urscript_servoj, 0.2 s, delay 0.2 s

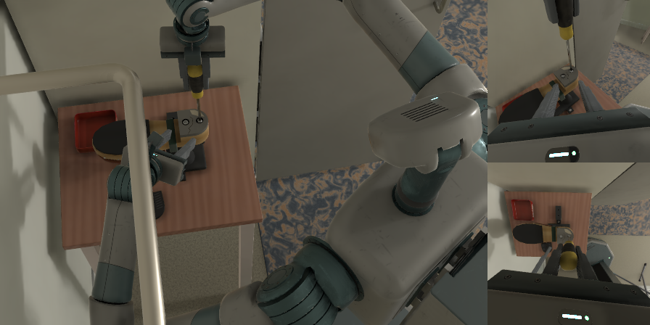R joints 97 13 -81 91 96 -100 120, 595 13 343, 1 0 -100, -66 -75 -1, 31. L joints 34 41 -32 124 -109 68 -11, 570 95 218, 33 -73 -60, -91 -42 0, 50. Torso joints 711. Base. Camera -95 530 1586, 34 -33 -88, -68 -73 1
servoj([1.6896, 0.2340, -1.4171, 1.5856, 1.6824, -1.7424, 2.0951]) # right
rq_move(193) # right
servoj([0.5916, 0.7126, -0.5663, 2.1584, -1.9091, 1.1807, -0.1900]) # left
rq_move(155) # left
set_torso([0.711])
set_base([0.000, 0.000, 0.0000])

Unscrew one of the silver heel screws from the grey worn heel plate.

servoj([1.6716, 0.2375, -1.4145, 1.5901, 1.6686, -1.7363, 1.7989]) # right
rq_move(255) # right
servoj([0.5922, 0.7116, -0.5670, 2.1549, -1.9084, 1.1806, -0.1920]) # left
set_base([0.000, 0.000, -0.0002])
